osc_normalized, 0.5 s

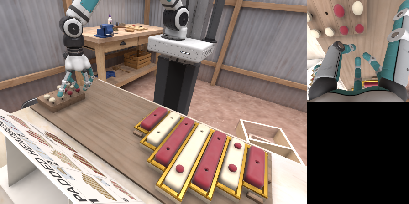R 573 -185 113, 0 1 -100, -50 87 1, 28, tips 0 -22 147, 111 -36 131, 13 18 147, -13 18 147, -113 -37 129. Base. Camera 961 424 474, -73 -41 -54, -54 84 9

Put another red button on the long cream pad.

[-0.057, -0.311, -0.045, 0.001, 0.000, 0.077, 0.64, 0.000, 0.000, 0.000, 0.000, 0.000, 0.000, 0.000, 0.000, 0.000, 0.000, 0.000, 0.000, 0.000, 0.000, 0.000, 0.000, 0.000, 0.000]
